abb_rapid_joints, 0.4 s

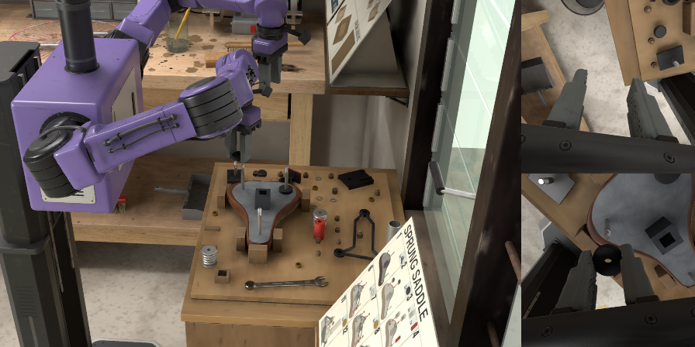R joints 113 -1 77 97 85 90 6, 352 115 961, 0 0 -100, 87 -50 0, 29. L joints 153 77 41 119 66 119 -29, 410 349 1037, 0 0 -100, -43 -90 0, 44. Torso joints 722. Base. Camera 495 -1299 1793, -5 85 -53, 100 7 1
T_ROB_R: MoveAbsJ [112.8,-0.9,77.4,97.1,85.0,89.7,6.3], vmax, fine, tool0;
T_ROB_R: g_MoveTo 28.6;
T_ROB_L: MoveAbsJ [152.6,77.1,41.5,118.6,66.4,118.7,-28.5], vmax, fine, tool0;
T_ROB_L: g_MoveTo 44.3;
Set_torso [721.9];
Set_base [0.0,0.0,0.0];

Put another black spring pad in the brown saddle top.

T_ROB_R: MoveAbsJ [110.5,-3.6,75.7,93.5,84.1,88.2,5.9], vmax, fine, tool0;
T_ROB_R: g_MoveTo 24.0;
